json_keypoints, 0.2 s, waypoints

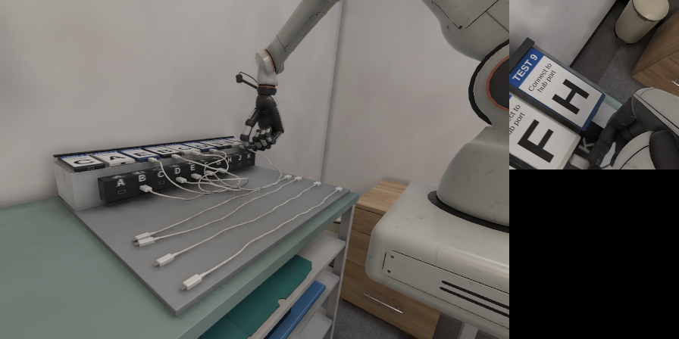R 672 -129 93, 5 62 -78, -1 -78 -62, 0, tips 22 55 155, 27 73 157, 9 61 97, -14 59 87, -30 57 79. Base. Camera 123 486 254, 62 -74 -27, -76 -65 5
{"arm": {"points": [666.1, -203.5, 186.5, 672.0, -121.3, 98.7, 671.9, -137.0, 86.3], "thumb": [22.4, 54.6, 154.8], "index": [26.6, 72.8, 157.2], "middle": [8.7, 61.4, 97.4], "ring": [-14.1, 58.8, 87.0], "little": [-30.1, 56.9, 79.0]}, "base": [0.0, 0.0, 0.000]}

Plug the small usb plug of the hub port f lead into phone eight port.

{"arm": {"points": [669.6, -203.4, 188.1, 675.6, -120.9, 100.6, 675.5, -136.6, 88.1], "thumb": [25.4, 61.4, 152.0], "index": [28.6, 63.6, 152.4], "middle": [8.6, 62.0, 97.3], "ring": [-14.1, 58.7, 86.2], "little": [-29.6, 57.0, 78.8]}, "base": [0.2, 0.4, 0.000]}
